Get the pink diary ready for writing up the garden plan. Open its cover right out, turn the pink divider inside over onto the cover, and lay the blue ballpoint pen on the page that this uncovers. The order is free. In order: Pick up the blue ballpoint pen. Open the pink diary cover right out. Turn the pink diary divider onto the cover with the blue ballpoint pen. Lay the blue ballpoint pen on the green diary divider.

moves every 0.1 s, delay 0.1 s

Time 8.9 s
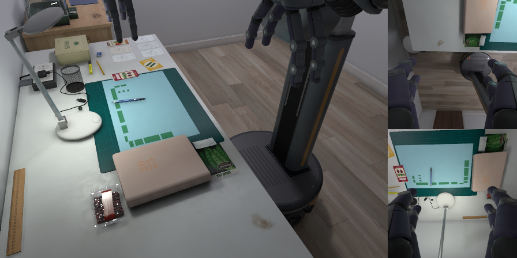C540 R447581474500600500536500407151t522413676i522587676m478587676r478413676e486532574 L549567393500600500463500593152t522588676i522412676m478412676r478588676e651529402

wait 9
R500501500t500501500i500499500m500499500r500501500 L500501500t500499500i500501500m500501500r500499500
R500509501t500509500i500491500m500491500r500509500 L500510501499500503500t500491500i500509500m500509500r500491500
R499519502500501500500t500512500i500488500m500488500r500512500 L498520503497500506500t500488500i500512500m500512500r500488500
R498529505t500511500i500489500m500489500r500511500 L495530506496500509500t500489500i500511500m500511500r500489500
R498537509500501500500t500508499i500490499m500490499r500510499 L490537511495500512500t500492500i500511500m500511500r500489500
R496542513500502500500t500505500i500489500m500489500r500511500e496514516 L484540516494501512500t500495500i500511500m500511500r500489500
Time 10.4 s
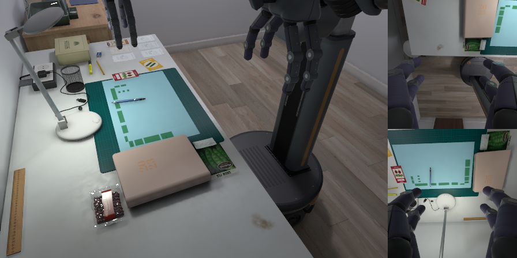C540 R447589475500600500535500407133t522424676i522576676m478576676r478424676e485536576 L547576394492600496463501593133t522576676i522424676m478424676r478576676e656530404

R494544516t500505500i500489500m500489500r500511500e496514516 L479541520493501512500t500495500i500511500m500511500r500489500
R492544518500502500500t500506500i500488500m500488500r500512500e497516519 L475540522493502512500t500494500i500511500m500511500r500489500
R492544520t500508500i500489500m500489500r500511500e497517518 L473537524493503510500t500493500i500511500m500511500r500489500
R492542521500502500500t500508500i500489500m500489500r500511500e498517519 L472535525493503509500t500492500i500511500m500511500r500489500
R492541521t500508500i500488500m500488500r500512500e499517519 L470534526493504508500t500492500i500512500m500512500r500489500
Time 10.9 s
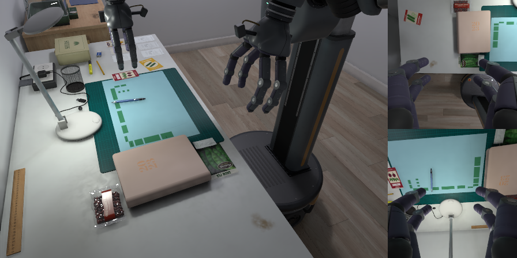C540 R444614484500600501532500405106t522434676i522559676m478559676r478441676e483544585 L534598404471594484466505594108t522566676i522440676m478440676r478560676e659532406

R492541522499501500500t500509500i500488498m500488498r500512498e499515517 L469532526493505506500t500491500i500512500m500512500r500488500
R492539521500502500500t500509500i500488492m500488492r500512492 L469529526493505505500t500491500i500512500m500512500r500488500
R492536520500502500500t500509500i500488486m500488486r500512486 L471526524493505504500t500491500i500512500m500512500r500488500
R493532518t500509500i500488482m500488482r500512482 L474523521493504503500t500491500i500512500m500512500r500488500
R494531517500501500500t500512492i500489487m500489487r500511487 L476522521493504502500t500489500i500512500m500512500r500488500
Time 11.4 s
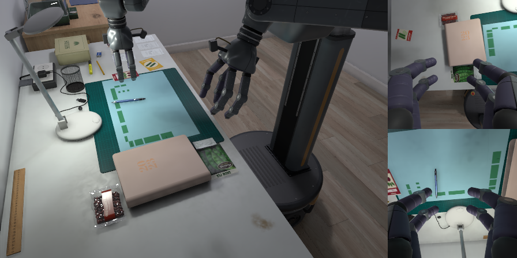C540 R438638497500600500529500404070t522449676i522538666m478538666r478462666e483555595 L516616419459587474474516595074t522552676i522459676m478459676r478541676e638556391

R493533519500502500500t500512487i500490493m500490493r500510493e501510510 L474523523493505500500t500488500i500512500m500512500r500488500e457553493
R492535520500502501500t500512483i500490498m500490498r500510498 L471525524493506499500t500488500i500506500m500506500r500494500e452550499
R492538520500502501500t500512487i500495500m500495500r500505500 L468526526492507499500t500488500i500506500m500506500r500494500e450545504
R492541520t500509492i500495500m500495500r500505500 L467528528491507497500t500487500i500504500m500504500r500496500e447542508
R494539518500501500500t500507497i500497500m500497500r500503500 L467528528490508496500t500497499i500507499m500507499r500493499
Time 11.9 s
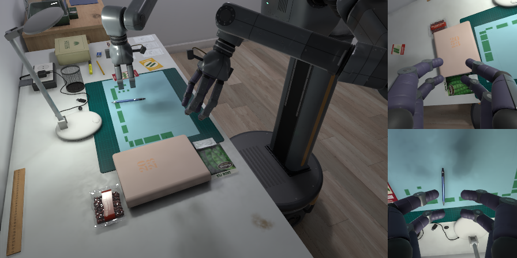C540 R435655506500600500526500404039t522466659i522525656m478525656r478475656e483560599 L502628430457584468484528595046t522536676i522471676m478471676r478529676e617579390

R495536515500502500500t500505499 L467530528490508495500t500488496i500521493m500521493r500479493
R497530509t500505500 L468531527490508493500t500496499i500504499m500504499r500496499
R498523505 L469532526490509492500t500487497i500513496m500513496r500487496
R499512502t500505498i500494497m500494497r500506497 L473532523490509491500t500503502i500491503m500491503r500508503
Rt500501499i500498499m500498499r500502499 L479530518491508492500t500503502i500491503m500491503r500509503e462504518
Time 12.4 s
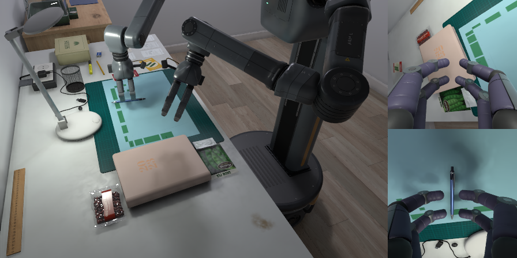C540 R432675513500600500524500403027t522476656i522522656m478522656r478478656e484569600 L482647446462582458505548588016t522520674i522486673m478486673r478515673e583598403

Rt500504498i500493497m500493497r500507497 L487526512493506493500e471493510
R501499500t500500502i500503502m500503502r500497502 L493521506495505495500e480490505
Rt500500501 L497513502498503497500e491494502
L500504500i500499500m500499500r500501500e498498500
hold
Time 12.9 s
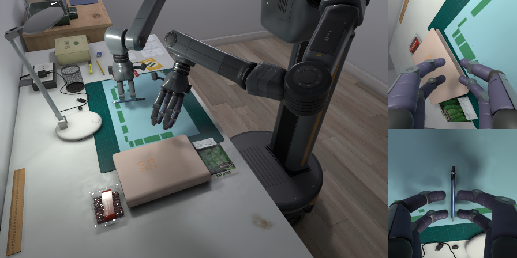C540 R432675513500600500524500403022t522479656i522519655m478519655r478481655e484569600 L476658450466581452518556581031t522526676i522475676m478475676r478525676e573596406

Rr500499500
hold
hold
R500501500500501500500
R500503500
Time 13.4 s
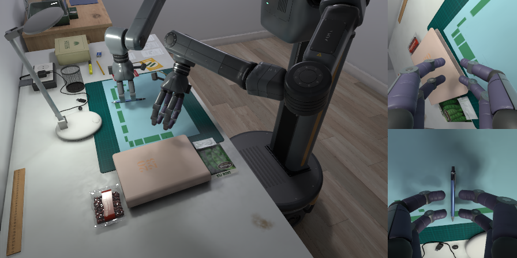C540 R432675513500600500524500403024t522478656i522521656m478521656r478478656e484569600 L476658450466581453518555582032t522526676i522475676m478475676r478525676e573595406

R501505499500501500500
R501505499500501500500
R501505500500501500500
R501506500
R501506500
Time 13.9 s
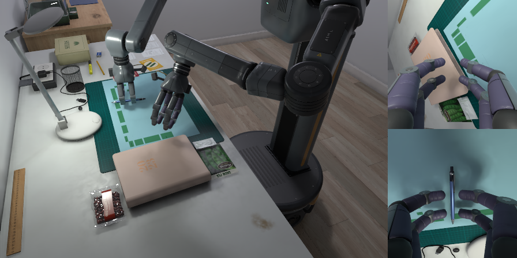C540 R432677513500600500522500402024t522478656i522521656m478521656r478478656e484570599 L476658450466581453518555582032t522526676i522475676m478475676r478525676e573595406

R500505500
R500505500e499499497
R500505500
R499504500
R500505500
